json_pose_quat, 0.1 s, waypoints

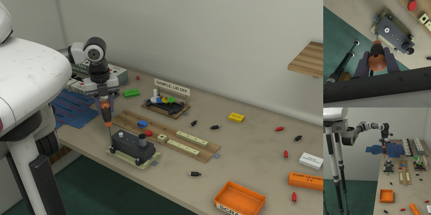R 585 45 204, 0 0 -100, 69 -72 0, 31. Camera -229 -677 892, 72 44 -55, 49 -87 -6
{"arm": {"position": [0.585, 0.045, 0.204], "rotation": [0.002, 0.928, 0.373, -0.001], "gripper": 0.031}}

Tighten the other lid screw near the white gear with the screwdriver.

{"arm": {"position": [0.585, 0.047, 0.200], "rotation": [0.003, 1.000, 0.002, -0.002], "gripper": 0.022}}
